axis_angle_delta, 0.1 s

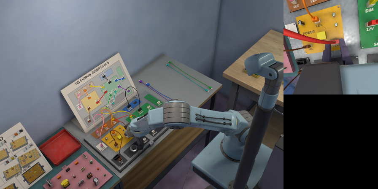R 535 306 68, 60 1 -80, 1 -100 -1, 20. Base. Camera -267 877 1343, 53 -46 -71, -71 -70 -7

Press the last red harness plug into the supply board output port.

position: -0.1 0.0 -0.3; gripper: 0.0
